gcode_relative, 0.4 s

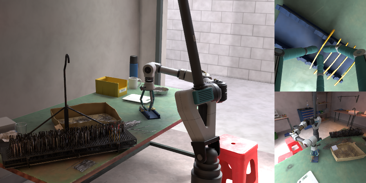R 708 -243 32, 0 0 -100, 92 -38 0, 13, tips 0 -13 199, 11 7 199, -10 6 199. Base. Camera -1056 1460 843, 71 -65 -27, -67 -74 1

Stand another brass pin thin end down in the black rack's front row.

G91 G1 X-0.4 Y0.6 Z-0.5 A0.0 B0.0 C0.0 S8.3
M100 (thumb) 0.0 2.8 1.1
M100 (index) -2.4 -1.3 0.8
M100 (middle) 3.6 -1.5 1.1
